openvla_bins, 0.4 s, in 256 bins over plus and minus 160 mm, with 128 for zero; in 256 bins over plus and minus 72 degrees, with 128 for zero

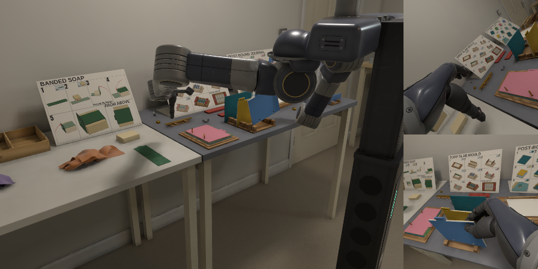R 340 -214 1566, -61 79 -5, -54 -37 76, 0, tips 15 40 125, 21 55 126, 4 54 124, -12 53 121, -28 51 110. L -115 -122 1344, 5 59 81, -5 81 -58, 96, tips 15 12 123, 21 -106 124, 4 -106 125, -13 -107 122, -28 -104 102. Base. Camera 583, -2 -93 -38

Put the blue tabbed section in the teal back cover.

128 123 126 127 128 128 0 128 128 128 128 128 128 128 128 128 128 128 128 128 128 128 128 128 128 128 128 128 255 128 128 128 128 128 128 128 128 128 128 128 128 128 128 128 128 128 128
